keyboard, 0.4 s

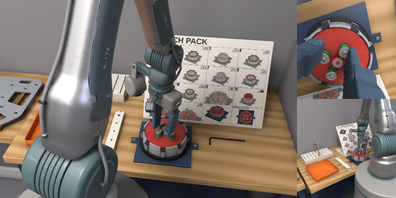R 29 642 649, -4 100 3, -75 -5 66, 34. Camera 754, 0 64 77, 100 0 0

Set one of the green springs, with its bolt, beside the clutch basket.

> a7 f33 w7 e9
